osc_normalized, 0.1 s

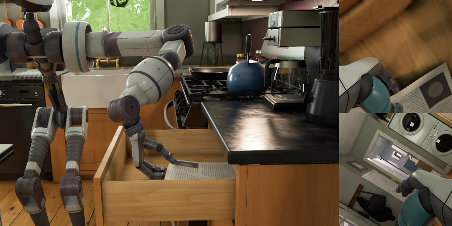R 738 -83 1144, 37 93 6, 93 -37 3, 119, tips 21 -14 152, 30 130 154, 6 130 155. L 618 589 760, -1 88 -47, 1 47 88, 20, tips 21 -38 153, 30 -78 155, 6 -78 155. Camera 1747 582 1198, -98 1 -22, 2 100 -2

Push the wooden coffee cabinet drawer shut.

[0.000, 0.000, 0.000, 0.000, 0.000, 0.000, -1.00, 0.000, 0.000, 0.000, 0.000, 0.000, 0.000, 0.000, 0.000, 0.000, -0.001, -0.019, -0.002, -0.030, -0.007, 0.000, 0.62, 0.001, 0.018, -0.001, 0.000, -0.013, 0.000, 0.000, -0.026, 0.000]
